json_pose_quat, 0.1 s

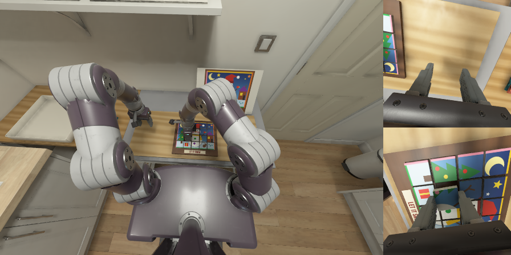R 371 44 65, 0 0 -100, 100 5 0, 44. L 386 284 162, 1 0 -100, 3 100 0, 53. Base. Camera 9 6 771, 51 2 -86, 5 -100 0
{"right": {"position": [0.371, 0.044, 0.065], "rotation": [0.002, 0.690, 0.724, 0.000], "gripper": 0.044}, "left": {"position": [0.386, 0.284, 0.162], "rotation": [0.006, 0.016, 1.000, 0.000], "gripper": 0.053}, "base": [0.000, 0.000, 0.000]}

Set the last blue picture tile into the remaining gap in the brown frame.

{"right": {"position": [0.372, 0.049, 0.062], "rotation": [-0.001, 0.708, 0.706, 0.002], "gripper": 0.036}, "left": {"position": [0.384, 0.291, 0.163], "rotation": [0.005, -0.001, 1.000, 0.002]}}
